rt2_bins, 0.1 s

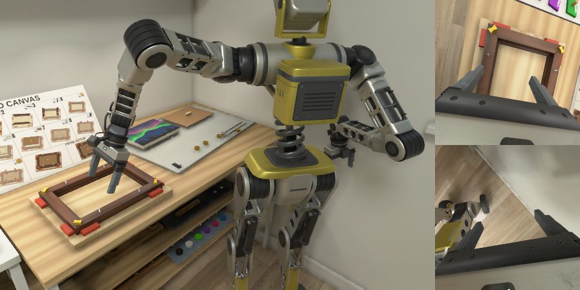R 113 -308 -16, -1 -20 -98, 11 -97 20, 110. L -13 607 109, -19 38 -90, 81 59 8, 98. Base. Camera -822 446 637, 86 -21 -46, -22 -98 4

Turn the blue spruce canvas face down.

0 128 128 128 128 128 128 0 143 120 130 134 137 101 1 128 128 128
